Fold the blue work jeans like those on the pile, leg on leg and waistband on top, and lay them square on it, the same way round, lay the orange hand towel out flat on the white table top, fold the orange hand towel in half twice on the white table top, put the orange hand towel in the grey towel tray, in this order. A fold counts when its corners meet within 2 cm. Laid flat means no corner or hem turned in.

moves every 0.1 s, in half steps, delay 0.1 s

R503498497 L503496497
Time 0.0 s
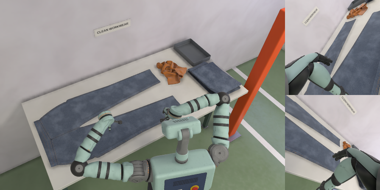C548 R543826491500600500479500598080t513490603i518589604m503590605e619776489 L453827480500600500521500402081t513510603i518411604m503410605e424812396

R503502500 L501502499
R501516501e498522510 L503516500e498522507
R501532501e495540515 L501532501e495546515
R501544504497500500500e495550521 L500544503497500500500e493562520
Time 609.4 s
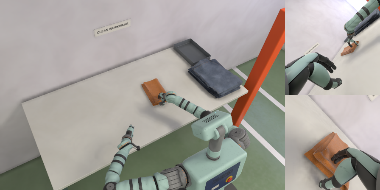C548 R543883573496600509463491592059t513504605i517576605m503576605e616843506 L488855481505586550491550414026t513480604i518441606m504441605e469818368

R514500474i500497500
R513500475m500498500
R513500475m500498500
R513498475i501498500m500498500
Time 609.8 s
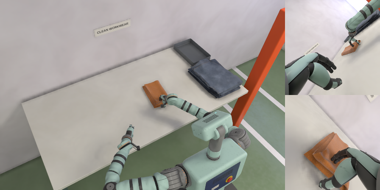C548 R545883568496600509463490592058t513504605i518575605m504575605e621847506 L488855481505586550491550414026t513480604i518441606m504441605e469818368

R513498475m500498500
R513498475
R514500477i500498500
R512500478
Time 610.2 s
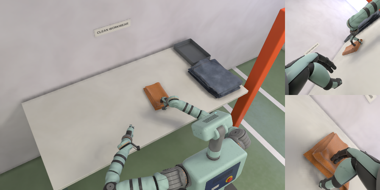C548 R547883563496600509463490592057t513504605i518574605m504574605e625851505 L488855481505586550491550414026t513480604i518441606m504441605e469818368

R509500481
R508500485i500499500
R506500489
hold
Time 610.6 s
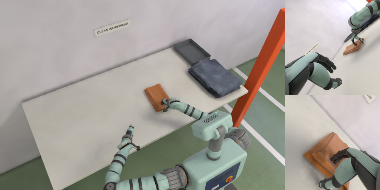C548 R548883559496600509463490592057t513504605i518574605m504574605e627854504 L488855481505586550491550414026t513480604i518441606m504441605e469818368

hold
Ri499499500
hold
R503498497
R505498493m499499501
R508500488
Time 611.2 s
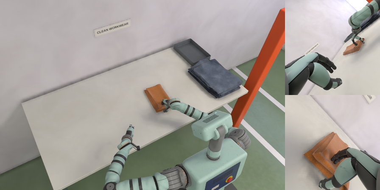C548 R549883558496600509463491592057t513504605i517574605m504574605e627854504 L488855481505586550491550414026t513480604i518441606m504441605e469818368

R511500482
R513500475500500500500
R516500470
R516500467
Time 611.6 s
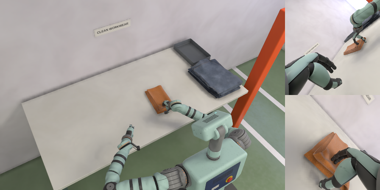C548 R551883554496599509463490592058t513504605i517575605m503575606e629856503 L488855481505586550491550414026t513480604i518441606m504441605e469818368

R516500464i501499501m501499500
R516500464500500500500m501499499e516514491
R516500464i501498500
R519500464m500498499
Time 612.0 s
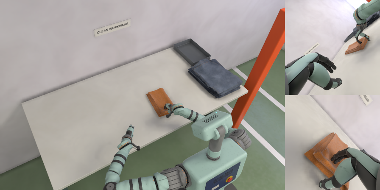C548 R554883546496599510463489592058t513504605i518575606m504575605e633861500 L488855481505586550491550414026t513480604i518441606m504441605e469818368

R519500464m500498500
R516500464
R516500464500500500500
R516500464
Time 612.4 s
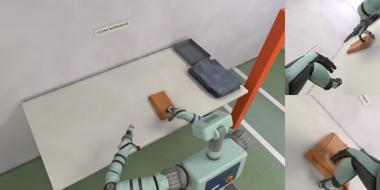C548 R557883539496599510463489592057t513504605i518574605m504574605e637865497 L488855481505586550491550414026t513480604i518441606m504441605e469818368

R516500464
R516500464
R517500465e510512488
R517500465
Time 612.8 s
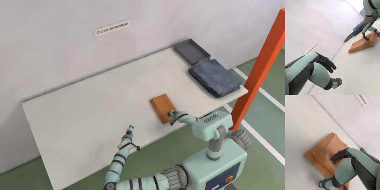C548 R560883531495599511463488592057t513504605i518574605m504574605e639869492 L488855481505586550491550414026t513480604i518441606m504441605e469818368

R517500465500500500500
R516500464i499499500
R516502464
R517500465m499499501
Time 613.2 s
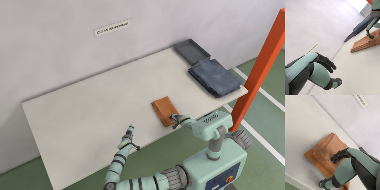C548 R563883523495599511463488592057t513504605i518574605m504574605e642872489 L488855481505586550491550414026t513480604i518441606m504441605e469818368

R516500470500500500500
R513500472
R510500478
R508500485e503502497
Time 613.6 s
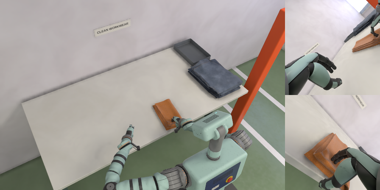C548 R566883517495599512463487592058t513504605i517575605m503575606e644876484 L488855481505586550491550414026t513480604i518441606m504441605e469818369

Ri501498501m501498500
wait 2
Rm500498499
R503502497i500499500m500499499
R504502496503500500500
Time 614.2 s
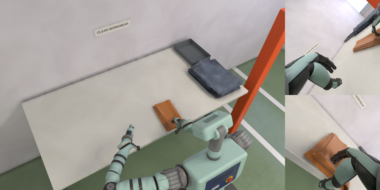C548 R566883516495599512463487592057t513504605i518574606m503574605e644876483 L488855481505586550491550414026t513480604i518441606m504441605e469818369

R506502492507500502500t500499500
R508504488508500503500m500499500
R509504486513500505500i500499499
R508504485514500506500
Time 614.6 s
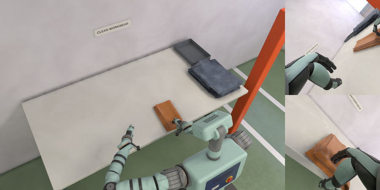C548 R567884514493598518463481591059t513504605i518575606m504575605e646876483 L488855481505586550491550414026t513480604i518441606m504441605e469818369

R508506485517500506500m500499501
R508506488518500508500
R508506488518500508500
R506508489518500508500m500499500
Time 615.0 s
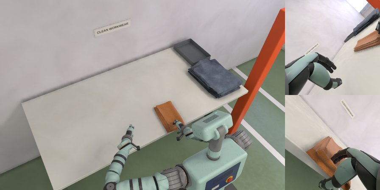C548 R568885512488594531465467588060t513503605i518576605m504576605e652877482 L488855481505586550491550414026t513480604i518441606m504441605e469818369

R506508492520500507500
R506506492520498507500i500498501e518492508
R506506492518498508500m500498500e518492508
R505506493518500508500e514496504
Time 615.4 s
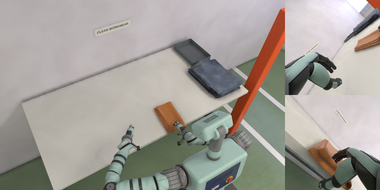C548 R569887510482588544467452581060t513503605i518576605m504576605e656876482 L488855481505586550491550414026t513480604i518441606m504441605e469818369

R505506493518500508500e511496501
R505506493518500508500e511498501
R505508493519500509500e508498500
R505508493521500508500
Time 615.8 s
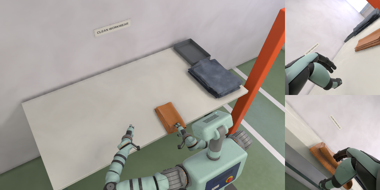C548 R569888509477579557470439574060t513503605i518576605m504576605e659875482 L488855481505586550491550414026t513480604i518441606m504441605e469818369

R506506495520500507500
R504506496518500508500i500497500m500497500
R503506497518500508500
R503506497518500508500
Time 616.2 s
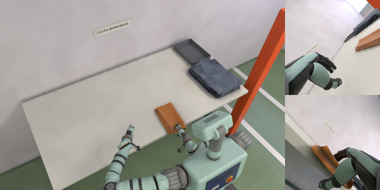C548 R569889509473568568475427563060t513503605i518576605m504576605e660875482 L488855481505586550491550414026t513480604i518441606m504441605e469818369

R503506497518500508500
R501506499517500506500
R501504501515500505500
R501502501511500503500m500498499
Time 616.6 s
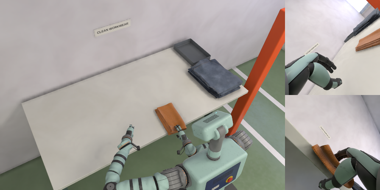C548 R569890509470557576479418553059t513503605i518575605m504576605e660876481 L488855481505586550491550414026t513480604i518441606m504441605e469818369

R501500501508500503500e495498507
R503500500
hold
hold
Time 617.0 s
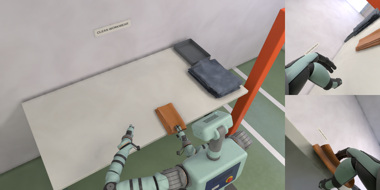C548 R569890509469553579480415549059t513503605i518575605m504575605e660876481 L488855481505586550491550414026t513480604i518441606m504441605e469818369

R501498501501500501500t500502500i500497500m500496500
R500496503506500503500t500504500m500498500
R501494504506500503500t500502500
R501494504506500503500t500504500i500494500m500495500
R500494506507500502500t500504500
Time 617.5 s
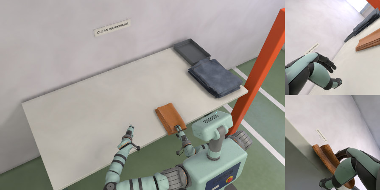C548 R569890510468550580482413546055t513506605i518574605m504574605e659876481 L488855481505586550491550414026t513480604i518441606m504441605e469818369

R500494503507500502500t500504500i500495500m500495501
R500496503506500503500t500504500i500495500m500495500
R500496503506500503500t500504500i500495500m500495500
R500494503506500503500t500504500i500495500m500495500
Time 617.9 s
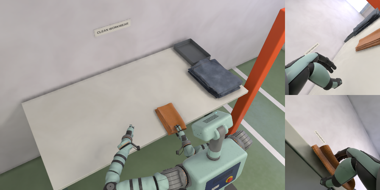C548 R568889511467545583483411542046t513510605i518569605m504569605e659876482 L488855481505586550491550414026t513480604i518441606m504441605e469818369

R500492503504500502500t500504500i500495500m500495500
R501492501503500500500t500504500i500495500m500495500
R501494501t500504500i500495500m500495500
R501494501501500501500t500504500i500495500m500495500
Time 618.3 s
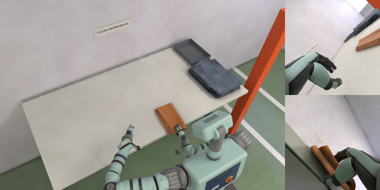C548 R568888511466542584484409539037t513514605i518564605m504564605e658876482 L488855481505586550491550414026t513480604i518441606m504441605e469818369

R503492500t500504500i500495500m500495500
R503490500499500499500t500504500i500495500m500495500
R503490500496500498500t499505500i500494500m500495500
R503490497496500498500t499505500i500494500m500494500
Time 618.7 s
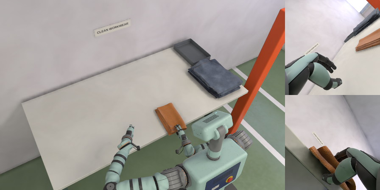C548 R568887512466542584484409539028t513519605i518559606m504559606e658875483 L488855481505586550491550414026t513480604i518441606m504441605e469818369

R503492497496500498500t500505500
R503494500t500504499i500496499m500498499
Rt501511497i500491497m500495498
Rt501517495i499487496m500493497
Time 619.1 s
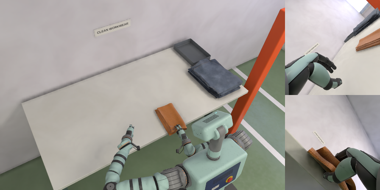C548 R568886512467545583483411542019t513523605i518555606m504555606e659875483 L488855481505586550491550414026t513480604i518441606m504441605e469818369

Rt501516495i499488496
Rt501513495i499489496m500494498
Rt501513495i500489496
Ri500488496m500494498
hold
Rt501513495
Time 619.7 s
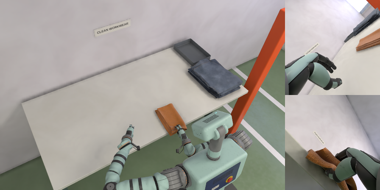C548 R568885512467544583483410541008t513530603i518551605m504552605e659875483 L488855481505586550491550414026t513480604i518441606m504441605e469818369

hold
Rt501514495m501494498
hold
Ri499487496
hold
Rm500493498
Ri500487495
Rt501515494
Rm500493497
Ri499487495
R501498499497500500500
R501492499
R501484499497500500500
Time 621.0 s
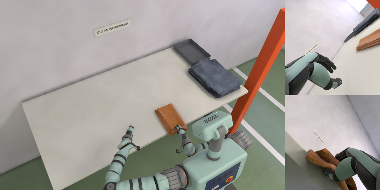C548 R568885512467545583483411542008t513530603i517550605m504551605e659875483 L488855481505586550491550414026t513480604i518441606m504441605e469818369

R501474499496500498500e501490513
R503464500494500497500
R501456501493500498500
R500452503493500498500
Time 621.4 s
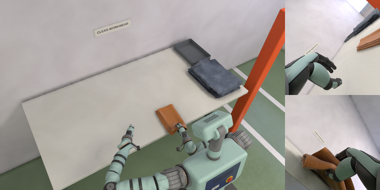C548 R568879512468549581482413545007t513530603i517550605m503550605e659874485 L488855481505586550491550414026t513480604i518441606m504441605e469818369

R500448508492500497500
R498448513492500497500e492488521
R495450515492500497500
R494452517492500497500
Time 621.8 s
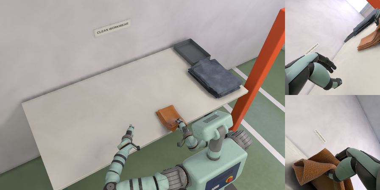C548 R567869514469555577480417551007t513530603i517550605m503550605e658872488 L488855481505586550491550414026t513480604i518441606m504441605e469818369

R496452517493500498500
R496452517496500498500
R493454520496498498500e483484523
R493456522e483480526
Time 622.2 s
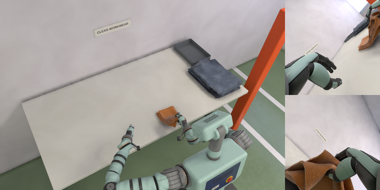C548 R566859518470560574478420555007t513530603i517550605m503550605e655870491 L488855481505586550491550414026t513480604i518441606m504441605e469818369

R492458524499500499500e482482522
R490456525496500498500e481482520
R492456527e482482522
R492458527497498500500
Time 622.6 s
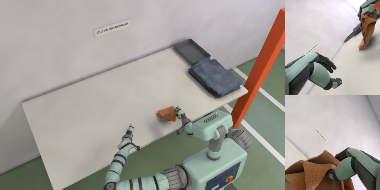C548 R563850524470562572476422557007t513530603i517550605m503550605e651866496 L488855481505586550491550414026t513480604i518441606m504441605e469818369

R490460528497498500500
R492460529497498500500
R492460529499498499500
R492462529
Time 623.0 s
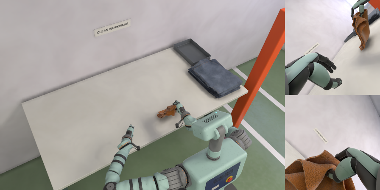C548 R560841530469564570475423559007t513530603i517550605m503550605e647862500 L488855481505586550491550414026t513480604i518441606m504441605e469818368

R490464531500498500500e490470525
R489464532e492466527
R490464531501498501500
R492462529501496501500
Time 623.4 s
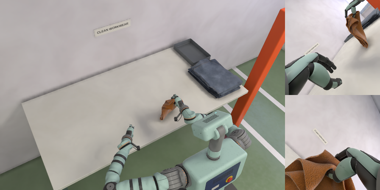C548 R557834538469564570474423559007t513530603i517550605m503550605e645856505 L488855481505586550491550414026t513480604i518441606m504441605e469818368

R492462529
R492460527500498500500
R495458524
R495458521500498500500e492468518
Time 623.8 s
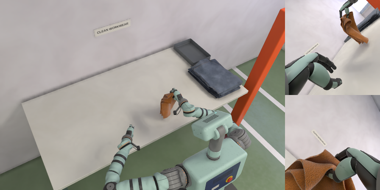C548 R555826544468564570473423558007t513530603i517550605m503550605e642850509 L488855481505586550491550414026t513480604i518441606m504441605e469818368

R496460517e495468518
R499464514501498501500t501516494
R499470511
R500480506
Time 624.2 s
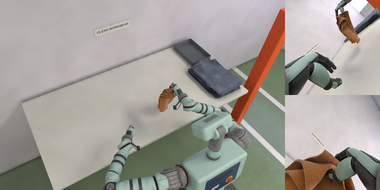C548 R553818548467564569472423558007t513530603i517550605m503550605e641843513 L488855481505586550491550414026t513480604i518441606m504441605e469818368

R501488501
hold
hold
hold
